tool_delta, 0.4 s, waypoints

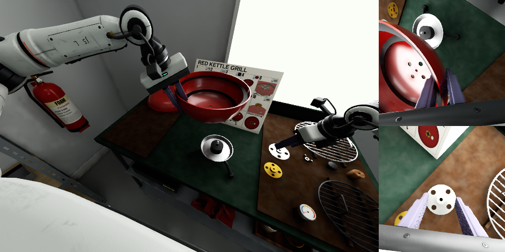R 406 436 312, -6 94 34, 99 0 16, 61. L -19 283 369, 35 93 12, -89 37 -27, 20. Base. Camera 501, 0 72 70, 100 0 0

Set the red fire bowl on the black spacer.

R500500499 L575511537504500501480 B500500500
